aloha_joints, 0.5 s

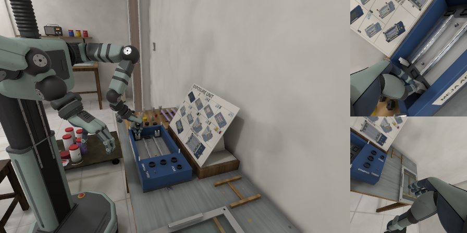R joints 138 55 37 134 51 24 -23, 442 -251 1058, 0 0 -100, 100 1 0, 81, tips 13 -8 104, 18 87 105, 3 87 105, -11 87 102. L joints 96 5 33 118 67 43 58, 399 180 859, 1 0 -100, -87 -50 -1, 0, tips 13 -35 102, 14 -42 102, 6 -37 61, -8 -34 54. Torso joints 837. Base. Camera 741 -670 1376, -14 90 -42, 98 17 4
[1.670, 0.090, 0.576, 2.053, 1.177, 0.748, 1.004, 0.00, 0.013, -0.035, 0.102, 0.014, -0.042, 0.102, 0.006, -0.037, 0.061, -0.008, -0.034, 0.054, 2.410, 0.961, 0.644, 2.336, 0.888, 0.412, -0.400, 1.00, 0.013, -0.008, 0.104, 0.018, 0.087, 0.105, 0.003, 0.087, 0.105, -0.011, 0.087, 0.102, 0.837, 0.000, 0.000, 0.000]

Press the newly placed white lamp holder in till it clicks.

[1.722, 0.095, 0.590, 2.116, 1.206, 0.722, 1.039, 0.29, 0.012, -0.013, 0.104, 0.013, -0.065, 0.105, 0.006, -0.037, 0.062, -0.008, -0.034, 0.055, 2.420, 0.968, 0.642, 2.346, 0.893, 0.413, -0.399, 1.00, 0.013, -0.008, 0.104, 0.018, 0.087, 0.105, 0.003, 0.088, 0.105, -0.011, 0.087, 0.102, 0.837, 0.000, 0.000, 0.000]
